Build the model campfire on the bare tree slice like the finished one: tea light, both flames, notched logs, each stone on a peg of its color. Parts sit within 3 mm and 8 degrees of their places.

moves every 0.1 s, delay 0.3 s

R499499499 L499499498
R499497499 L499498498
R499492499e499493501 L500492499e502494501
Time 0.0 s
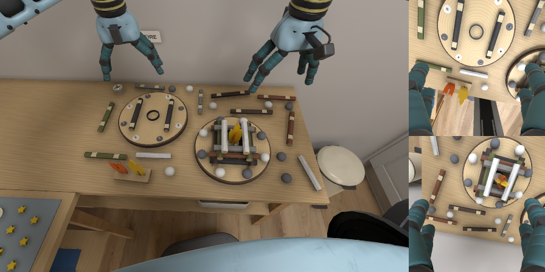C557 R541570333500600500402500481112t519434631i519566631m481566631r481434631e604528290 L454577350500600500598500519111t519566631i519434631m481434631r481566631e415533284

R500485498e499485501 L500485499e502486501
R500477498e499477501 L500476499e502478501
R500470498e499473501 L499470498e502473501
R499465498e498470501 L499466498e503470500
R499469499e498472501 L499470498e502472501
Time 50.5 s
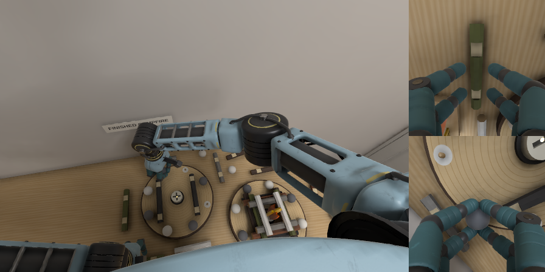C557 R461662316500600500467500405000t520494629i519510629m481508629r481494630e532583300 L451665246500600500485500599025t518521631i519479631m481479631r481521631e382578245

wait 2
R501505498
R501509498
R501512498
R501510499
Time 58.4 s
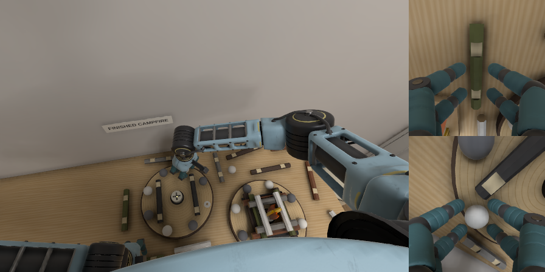C557 R481665320492599506444500417031t518476631i519524631m481521631r481479631e558585305 L451665246500600500485500599025t518521631i519479631m481479631r481521631e382578245

R555495502499483496500t500501500i500497500e543484501
R562501502498481496500e546483498
R564504502498481496500
R564506502498480496500
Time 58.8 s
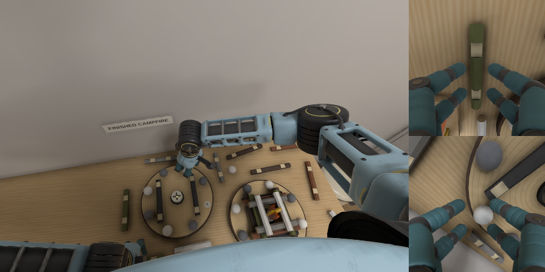C557 R490659320493600505452501412027t518479631i519522631m481521631r481479631e569581306 L451665246500600500485500599025t518521631i519479631m481479631r481521631e382578245

R562506501498481496500
R557507502498482496500
R544510501498486497500
R529512500499491497500
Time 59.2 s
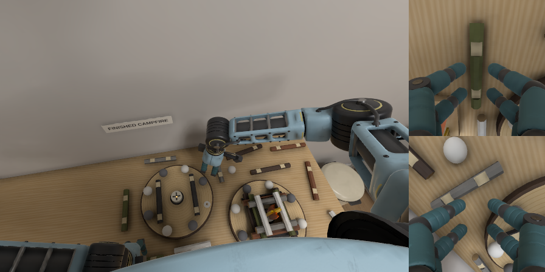C557 R512661321496600502474501403026t518479631i519521631m481521631r481479631e585576303 L451665246500600500485500599025t518521631i519479631m481479631r481521631e382578245

R515510499
R506505499500498499500
R502501500
hold
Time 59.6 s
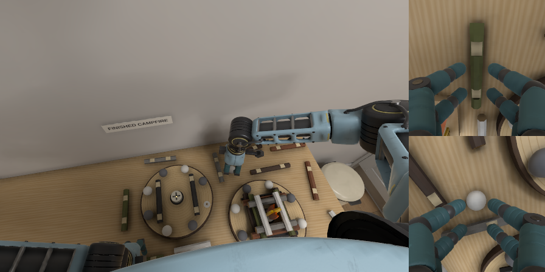C557 R526664321499600500489500401025t518479631i519521631m481521631r481479631e591574300 L451665246500600500485500599025t518521631i519479631m481479631r481521631e382578245

hold
hold
hold
R499499499
hold
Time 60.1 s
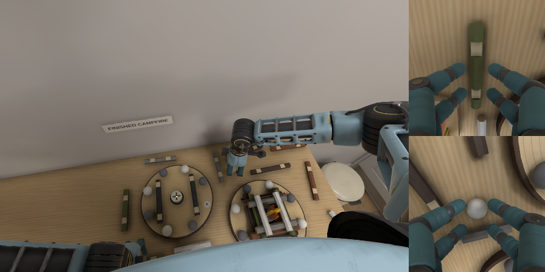C557 R527665322500600500491500400025t518479631i519521631m481521631r481479631e591574300 L451665246500600500485500599025t518521631i519479631m481479631r481521631e382578245

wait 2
R500510499t500504500i500495500m500496500r500505500
R500520499
R500521499t500504500i500495500
R499514499t500504500i500495500m500496500r500505500
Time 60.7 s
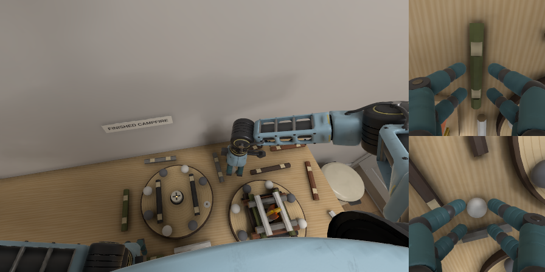C557 R527665321500600500491500400025t518479631i519521631m481521631r481479631e591575300 L451665246500600500485500599025t518521631i519479631m481479631r481521631e382578245

R500506499t500504500i500495500m500496500r500504500
Rt500504500i500495500r500505500
Rt500504500i500495500m500496500r500505500
R500500499t500504500i500495500m500496500r500505500
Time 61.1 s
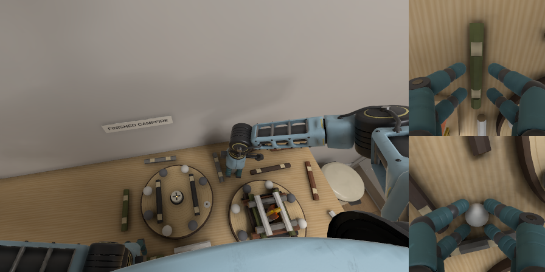C557 R527671321500600500491500400014t518484631i519515631m481516631r481485631e589577300 L451665246500600500485500599025t518521631i519479631m481479631r481521631e382578245

Rt500505500i500500499r500499500
R500498499t500501499i500496498m500498499r500503498
R499490497t500504498i500491496m500494497r500508496
R496481494500499500500t500506497i500486494m500490496r500513495
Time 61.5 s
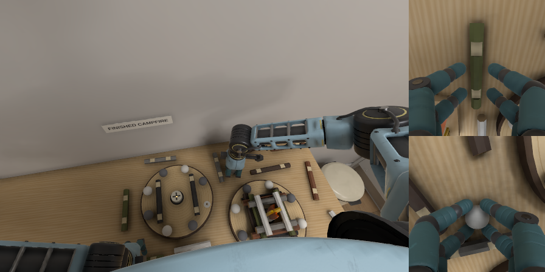C557 R527672321500600500491500400006t518488631i519511632m481513631r481489631e589578300 L451665246500600500485500599025t518521631i519479631m481479631r481521631e382578245

R488474483500496500500i500488495e501490504
R480473471500493500500r500510496e497491506
R472478460500491500500
R468485455500489500500
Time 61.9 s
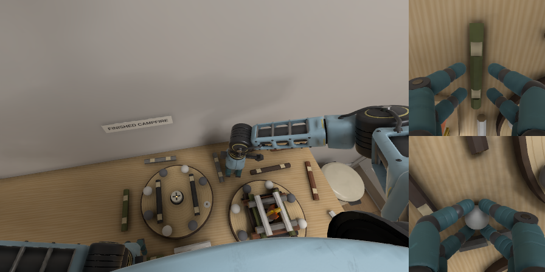C557 R526668320500600500491500400001t519490630i519508630m481511630r481491630e590576300 L451665246500600500485500599025t518521631i519479631m481479631r481521631e382578245

R466491452499489500500
R466495452499489500500
R467498453499489500500
R470501457500490500500
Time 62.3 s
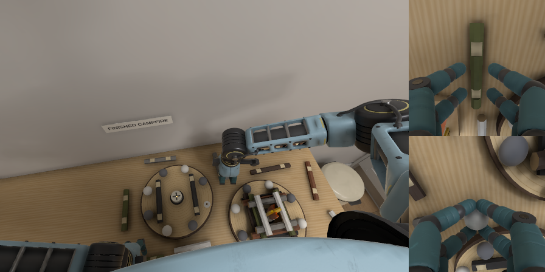C557 R516661307500600501502501400000t519492630i519507630m481509630r481492630e585576303 L451665246500600500485500599025t518521631i519479631m481479631r481521631e382578245

R477505466500492500500
R485508478500495501500
R492507488500497501500
hold
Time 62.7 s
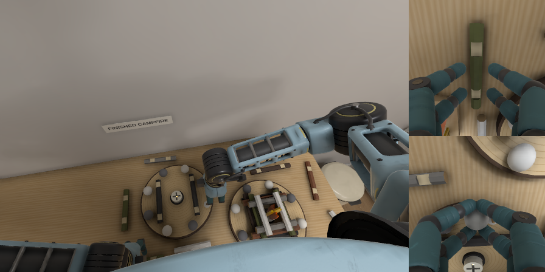C557 R505660292500600500515500401000t519492630i519507630m481509630r481492630e575581304 L451665246500600500485500599025t518521631i519479631m481479631r481521631e382578245

hold
hold
hold
hold
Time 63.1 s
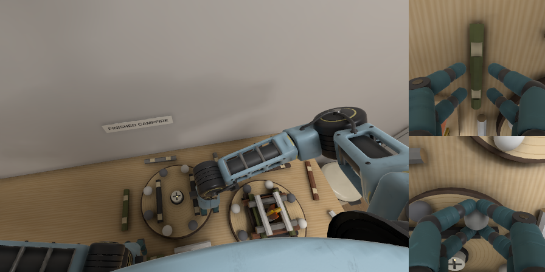C557 R502663288500600500519500402000t519492630i519507630m481509630r481492630e573583304 L451665246500600500485500599025t518521631i519479631m481479631r481521631e382578245

R501504499
R501509499
R501512499
R501511499
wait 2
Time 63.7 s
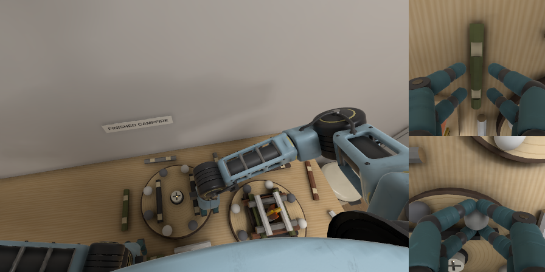C557 R502664287499600500519500402000t519492630i519507630m481509630r481492630e572584303 L451665246500600500485500599025t518521631i519479631m481479631r481521631e382578245

hold
hold
R501499500t500499499i500497498m500498498r500503498
Rt500493501i500507500m500505500r500494500
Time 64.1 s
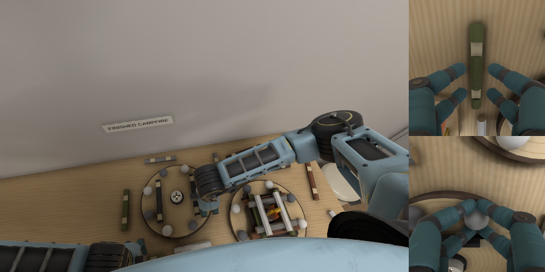C557 R502667287499600500519500402000t519492630i519507630m481509630r481492630e572585303 L451665246500600500485500599025t518521631i519479631m481479631r481521631e382578245

Rt500488501i500513501m500510501r500489501
R500497499t499488502i500514502m500511502r500488501
R501494499i500512501m500510502r500491501
R504486501t500497501i500505501m500505501r500496501
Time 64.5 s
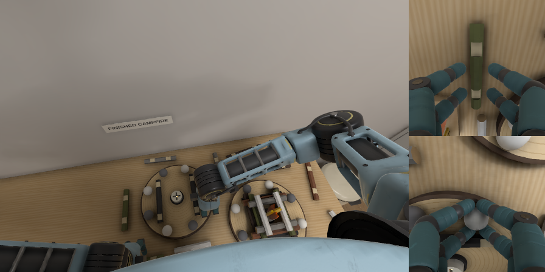C557 R502666288499600500519500402009t519486630i519512630m481513630r481487630e572585303 L451665246500600500485500599025t518521631i519479631m481479631r481521631e382578245

R511478505m500501500r500499500e512485505
R526475513t500501500i500499500e527477503
R541476521
R552481527
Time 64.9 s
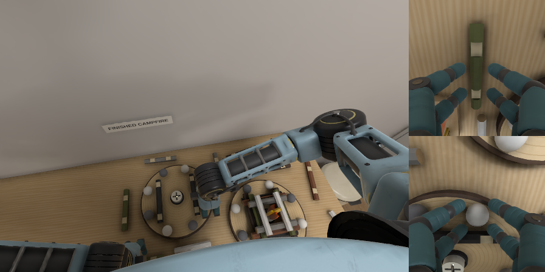C557 R503662288499600500519500402027t519479632i519522631m481521631r481479631e574583304 L451665246500600500485500599025t518521631i519479631m481479631r481521631e382578245

R557486530
R558492531
R558496531
R558501531500500499500
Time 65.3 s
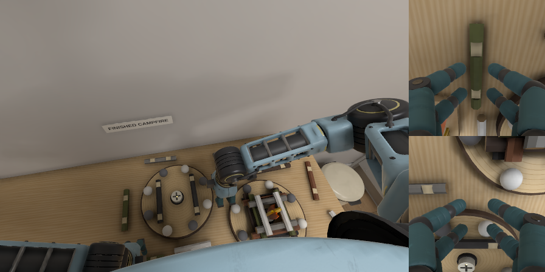C557 R519655297499600500519500402025t518479631i519521631m481521631r481479631e591573301 L451665246500600500485500599025t518521631i519479631m481479631r481521631e382578245

R558505531
R558509530500499499500e526483477
R558512530
R556515530
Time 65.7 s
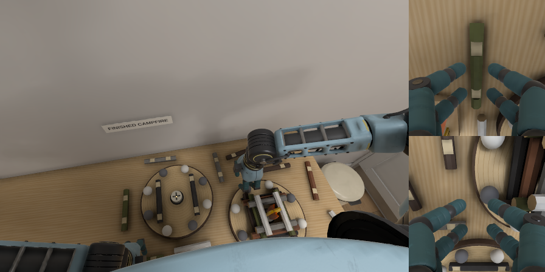C557 R539655308499600500519500402025t518480631i519521631m481521631r481479631e606566291 L451665246500600500485500599025t518521631i519479631m481479631r481521631e382578245

R552517528
R540517521
R527516514
R513511507
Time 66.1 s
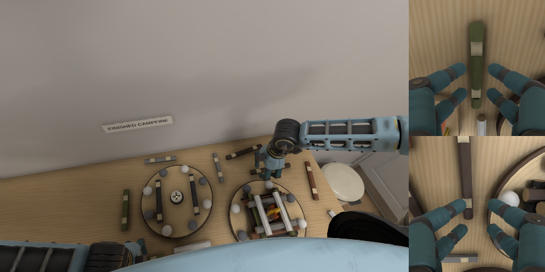C557 R558660318499600499520500402025t518480631i519521631m481521631r481479631e612562285 L451665246500600500485500599025t518521631i519479631m481479631r481521631e382578245

hold
R501501500
hold
hold
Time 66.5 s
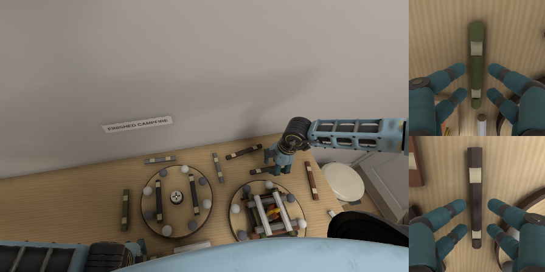C557 R565665322499600500520500402025t518480631i519521631m481521631r481479631e612563284 L451665246500600500485500599025t518521631i519479631m481479631r481521631e382578245

R499507499t500495500i500504500m500504500r500495500
R498515499500500499500
R498519498r500496500
R499517499
R499511498
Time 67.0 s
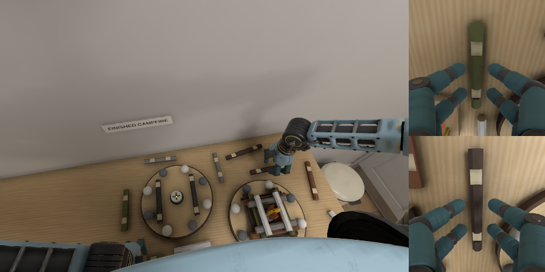C557 R565667322500600500520500402031t518476631i519523631m481523631r481476631e611564285 L451665246500600500485500599025t518521631i519479631m481479631r481521631e382578245

R500505499
hold
hold
Rt500506500i500495500m500495500r500505500
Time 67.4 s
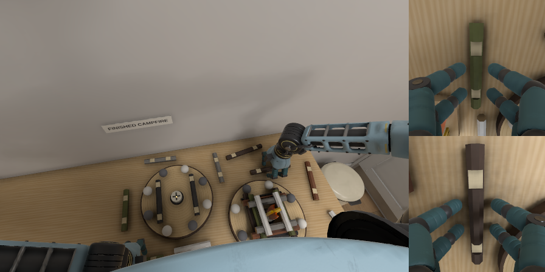C557 R565672322501600500519500402034t518475631i519525631m481525631r481475631e610566286 L451665246500600500485500599025t518521631i519479631m481479631r481521631e382578245

hold
Rt500506500i500495500m500495500
Rt500506500i500495500m500495500r500505500 L500500499
Rt500506500i500495500m500495500r500505500
Rt500506500i500495500m500495500
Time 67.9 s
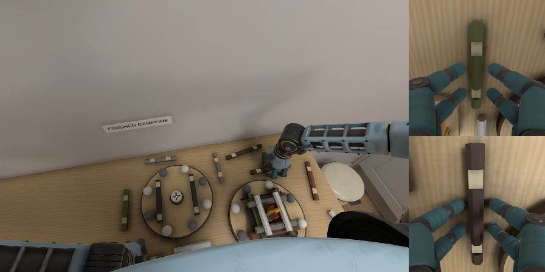C557 R565672322500600500520500402025t518480631i519521631m481521631r481478631e609566286 L451665246500600500485500599025t518521631i519479631m481479631r481521631e382578245

Rt500506500i500495500m500495500r500505500
Rt500501499i500499500m500498500r500505500
Rt500500499m500501500r500505500
Rt500507497i500492497m500493497r500505498
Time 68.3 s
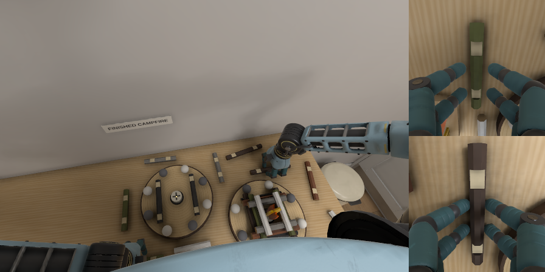C557 R565672322500600500520500402015t518485632i519517631m481516631r481483631e610566286 L451665246500600500485500599025t518521631i519479631m481479631r481521631e382578245

Rt500511496i500485494m500486494r500511495
Rt500514494i500479491m500479491r500516492
Rt500513495m500481492
hold
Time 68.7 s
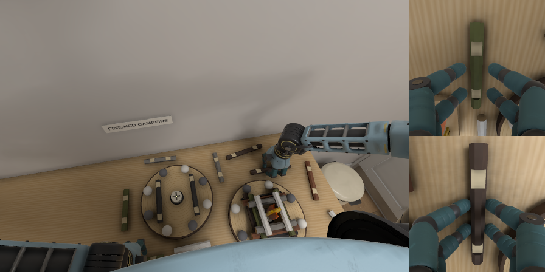C557 R565672322500600500519500402014t518487631i519517631m481516631r481486631e610566286 L451665246500600500485500599025t518521631i519479631m481479631r481521631e382578245

hold
R496488497
R490478494
R474472486
R458474479
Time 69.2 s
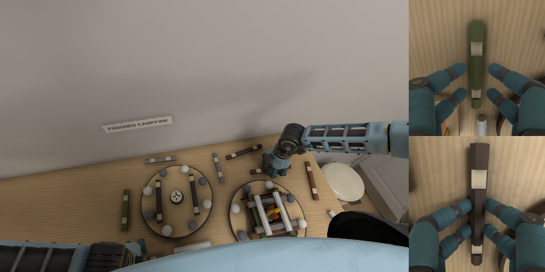C557 R565672322501600500520500402012t518487631i519516631m481515631r481486630e610566286 L451665246500600500485500599025t518521631i519479631m481479631r481521631e382578245

R446479473500499500500e487502516
R442483471e480506522
R441486470e476509524
R441488470e470512526
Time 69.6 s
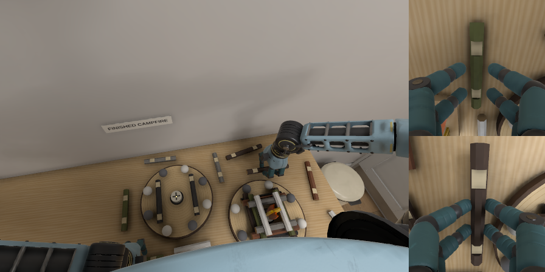C557 R555663318501600500520500402012t518487631i519516631m481515631r481486630e609565288 L451665246500600500485500599025t518521631i519479631m481479631r481521631e381578245

R440489470
R440490470
R440492469
R440494469
